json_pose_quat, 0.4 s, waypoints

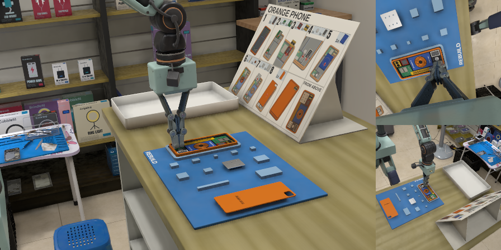R 484 187 34, 0 0 -100, -100 5 0, 0. Camera 150 -782 467, 33 87 -36, 93 -37 -7
{"arm": {"position": [0.484, 0.187, 0.034], "rotation": [0.000, 0.690, -0.724, 0.001], "gripper": 0.000}}

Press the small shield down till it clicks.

{"arm": {"position": [0.485, 0.189, 0.018], "rotation": [-0.001, 0.688, -0.725, 0.001]}}
